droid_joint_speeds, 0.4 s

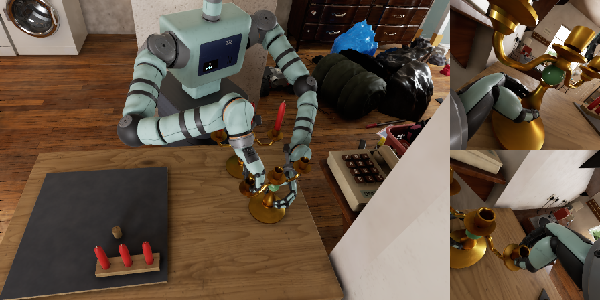R joints 60 54 -33 104 83 -113 90, 568 -237 185, 0 0 -100, 99 -14 0, 21, tips 10 21 104, 17 54 105, 4 56 105. L joints 69 18 -79 56 31 12 114, 585 -138 53, -14 -95 -26, -99 15 1, 31, tips 13 -15 105, 18 -58 105, 4 -60 105. Torso joints 258. Base. Camera 884 -623 790, -53 47 -71, 61 79 7

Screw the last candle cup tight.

[0.18, -0.09, -0.22, -0.05, 0.14, -0.58, 1.04, 0.94, 0.003, 0.000, -0.001, 0.001, 0.000, 0.004, 0.000, 0.000, 0.000, 0.00, 0.00, 0.00, 0.00, 0.00, 0.00, 0.00, 0.80, 0.000, 0.000, 0.000, 0.000, 0.000, 0.000, 0.000, 0.000, 0.000, 0.000, 0.000, 0.000, 0.000]
